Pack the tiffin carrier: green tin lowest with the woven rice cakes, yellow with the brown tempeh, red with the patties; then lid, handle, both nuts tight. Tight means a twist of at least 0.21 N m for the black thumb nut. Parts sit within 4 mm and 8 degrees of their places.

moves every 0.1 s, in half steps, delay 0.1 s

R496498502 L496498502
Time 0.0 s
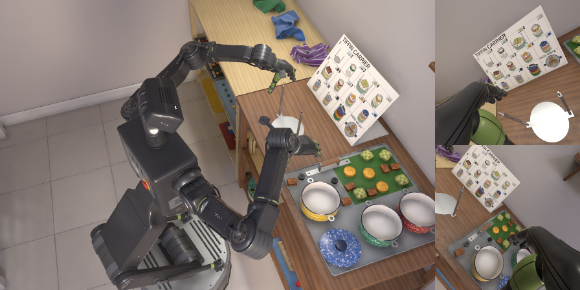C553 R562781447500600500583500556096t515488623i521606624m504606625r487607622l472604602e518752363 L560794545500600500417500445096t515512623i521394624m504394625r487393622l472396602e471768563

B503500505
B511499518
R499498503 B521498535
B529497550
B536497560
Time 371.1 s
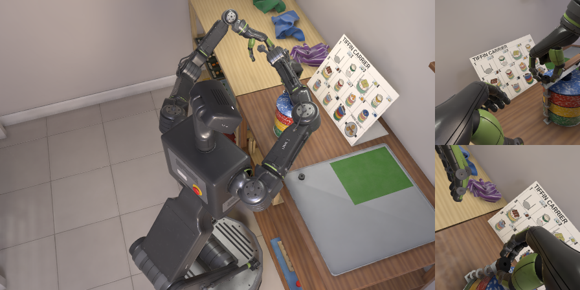C553 R567811571500600499573501568020t515529624i524564625m507564624r490543556l478542551e572768479 L544806602519589458402519495060t515491625i521415625m504416625r488415622l473413609e463803578

R498498496
hold
hold
R500502496
R500508496t502509498i498495499m500497499
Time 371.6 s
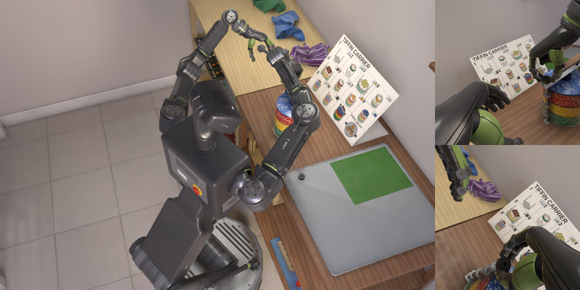C553 R567811571500600499573501568020t515529624i524564625m507564624r490543556l478542551e572768479 L544806602519589458402519495060t515491625i521415625m504416625r488415622l473413609e463803578

R501508497t501503500i499498500m500499500
R501504497t500499500i500501500m500501500
Rt499497500i501503500m500503500
Rt500496500i501505500m500505500
Rt500493499i500507499m500508500r500498504l501498503
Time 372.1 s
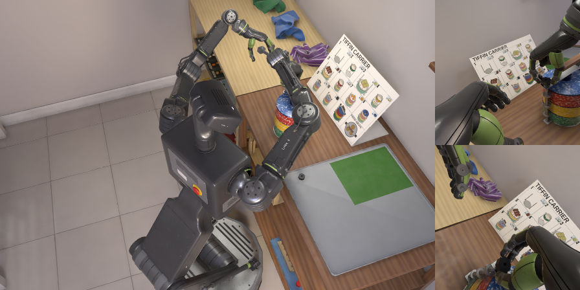C553 R567812570500600499573501568024t516527625i524566625m506565625r490543556l478542551e572768479 L544806602519589458402519495060t515491625i521415625m504416625r488415622l473413609e463803578

Rt500495500i499505500l500499503
Rr500498507l501498505
Rr500500504l500499503
Rm500500501r500500502
Rt500501500r500500502l500500502
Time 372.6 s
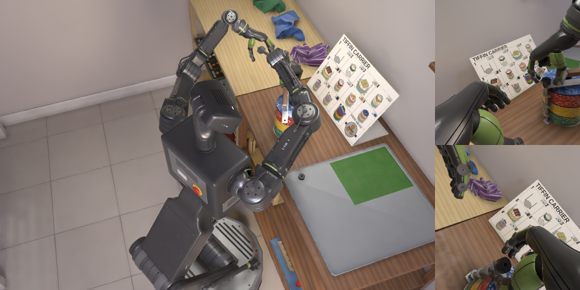C553 R567813571500600499573501568037t515521625i524573625m507573625r490541562l479540556e572768479 L544806602519589458402519495060t515491625i521415625m504416625r488415622l473413609e463803578

R498494496
R498482496r500500502
R498466496r500500502l500500502
R500446496
R499434494500502500500t500498500i500502500m500502500e479468502
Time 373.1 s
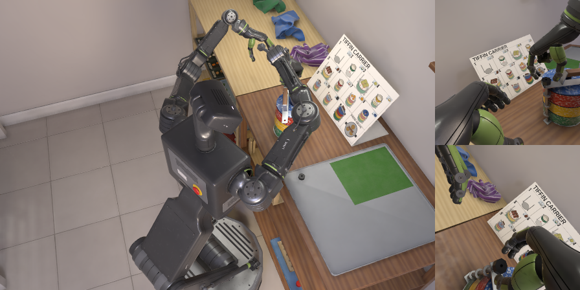C553 R567806571500600499573501568036t515521625i524573625m507573626r490541565l478540559e571766479 L544806602519589458402519495060t515491625i521415625m504416625r488415622l473413609e463803578

R496444485504512498500r500499501l501499501
R493466475506524498500
R494484470507532497500
R493492468509534496500
R492496466508534494500
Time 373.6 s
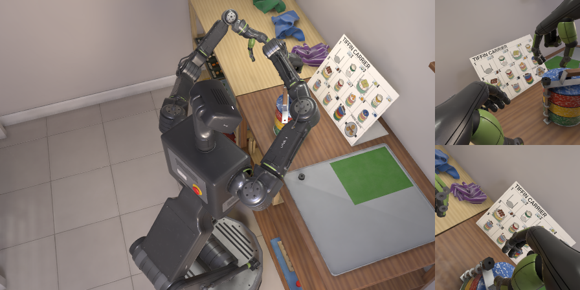C553 R566798566502600503584497553040t515520625i524575625m507574626r490540566l479539560e569760477 L544806602519589458402519495060t515491625i521415625m504416625r488415622l473413609e463803578

R492498466507534495500
R490498467507534497500
R490498467507534497500e487488501
R492498466507534497500
R492498466507534497500
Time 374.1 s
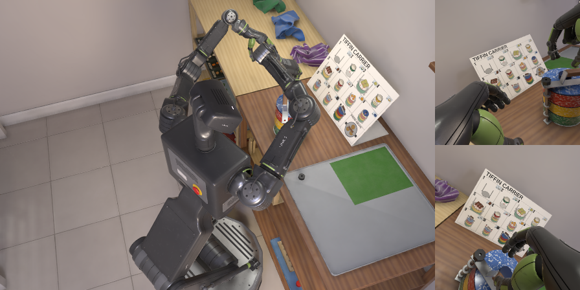C553 R564798558508599509597490524040t515520625i524575625m507574626r490540566l479539560e568757476 L544806602519589458402519495060t515491625i521415625m504416625r488415622l473413609e463803578

R492498466508534494500
R490498467508534494500
R489498470507532497500
R492498475506526498500
R497504482504518498500
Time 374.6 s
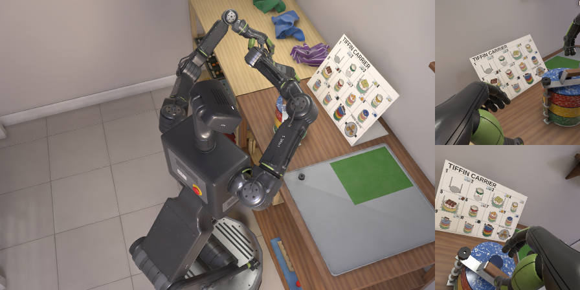C553 R562798551515598514599486492040t515520625i524575625m507574626r490540566l479539560e566755477 L544806602519589458402519495060t515491625i521415625m504416625r488415622l473413609e463803578

R499512487502510499500
R499510492500504500500
hold
hold
R502508499
R506522499t500506500i500495500m500494500
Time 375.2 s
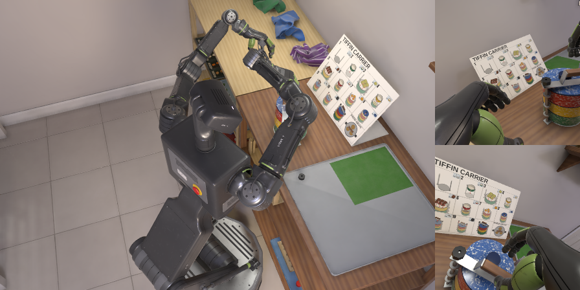C553 R562800549516598514598486485040t515520625i524575625m507574626r490540566l479539560e566756477 L544806602519589458402519495060t515491625i521415625m504416625r488415622l473413609e463803578

R509532501
R512536502t500506500i500495500m500494500e503516507
R509530501t500503499i500499499m500498499
R504522500t500507498i500496499m500496498r500500498l500501498
R502512499t499504500i500496500m500495500r499500500l500501500
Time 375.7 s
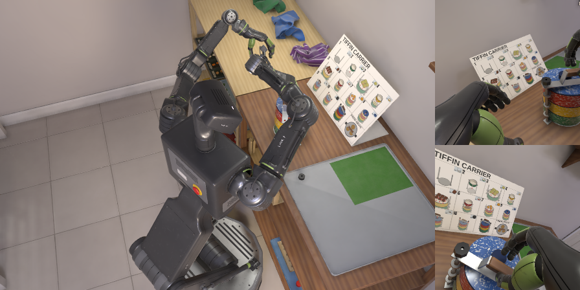C553 R564808550516598514598486486028t516526625i524569625m507568625r490540566l479539560e567760478 L544806602519589458402519495060t515491625i521415625m504416625r488415622l473413609e463803578

R501506497i500497501r500500501
R500502496t500501501i500497501m500497501r500500501l500500501
Rt500504500i500495500m500495500
Rt500505500i500494500m500495500
Rt500500499i500494500m500497500
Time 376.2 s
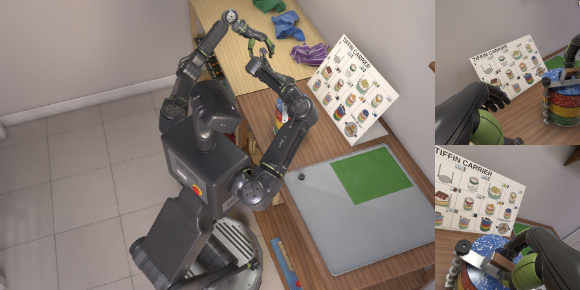C553 R564810550516598514598486486018t515530625i524564626m507562626r490540566l479539560e568761479 L544806602519589458402519495060t515491625i521415625m504416625r488415622l473413609e463803578

Ri500494500m500500499
Rt500506498i500498499m500497498
Rt501515497i499497498m499494498r500500498l500500498
Rt502521494i498495497m499492497r500500497
Ri498492497m499491496r500500497l501500497
